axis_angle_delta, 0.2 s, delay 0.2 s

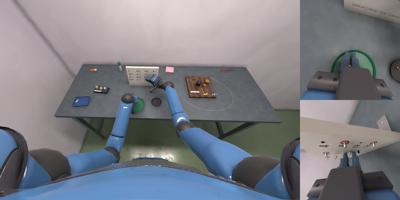R 739 41 105, 65 68 -36, 0 -46 -89, 14. L 588 150 22, 54 2 -84, 4 -100 0, 9. Camera 101 2 759, 55 2 -83, 3 -100 0

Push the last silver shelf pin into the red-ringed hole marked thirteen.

right position: 0.0 0.0 0.0
left position: 0.0 0.0 0.0; gripper: 0.0
